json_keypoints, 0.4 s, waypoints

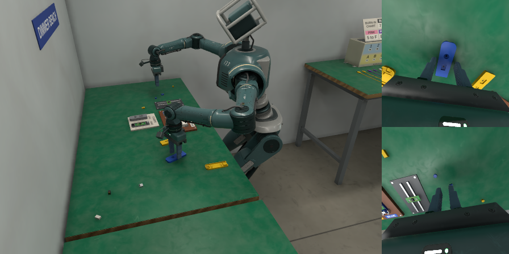R 525 -279 890, 0 -1 -100, 28 -96 1, 17. L 362 388 825, 0 0 -100, 63 -77 0, 44. Base. Camera 248 1426 1560, 4 -86 -50, -100 -3 -2
{"right": {"points": [525.2, -277.7, 1009.7, 520.2, -261.0, 889.6, 530.6, -296.8, 889.9]}, "left": {"points": [361.9, 387.6, 945.3, 382.8, 363.2, 825.3, 342.1, 412.7, 825.3]}, "base": [0.0, 0.0, 0.000]}

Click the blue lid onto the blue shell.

{"right": {"points": [525.2, -277.8, 1009.7, 520.2, -261.0, 889.5, 530.5, -296.9, 889.9]}, "left": {"points": [361.8, 387.6, 935.6, 382.8, 363.3, 815.6, 342.1, 412.8, 815.6]}}
